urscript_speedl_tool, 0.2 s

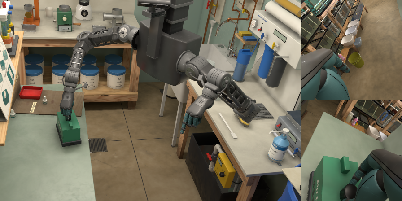R -322 1202 1608, 0 100 2, -13 1 -99, 14, tips 15 26 124, 15 68 125, 7 44 67, -10 40 59. L 266 840 1138, 0 100 0, 68 0 73, 72, tips 15 12 123, 16 -105 124, 6 -44 74, -10 -40 66. Base. Camera 1342, 6 54 84, 99 -12 0

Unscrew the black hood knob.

speedl(in_tool([-0.005, -0.001, 0.004, -0.01, 0.00, -1.37]), a=5) # right
rq_move(255) # right
set_thumb([-0.001, -0.022, 0.010]) # right
set_index([-0.001, 0.024, 0.009]) # right
set_middle([0.000, 0.000, -0.009]) # right
set_ring([0.000, 0.000, 0.000]) # right
speedl(in_tool([0.000, 0.000, 0.000, 0.00, 0.00, 0.00]), a=5) # left
rq_move(64) # left
set_thumb([0.000, 0.000, 0.000]) # left
set_index([0.000, 0.000, 0.000]) # left
set_middle([0.000, 0.000, 0.000]) # left
set_ring([0.000, 0.000, 0.000]) # left
set_base([0.000, 0.000, 0.00])
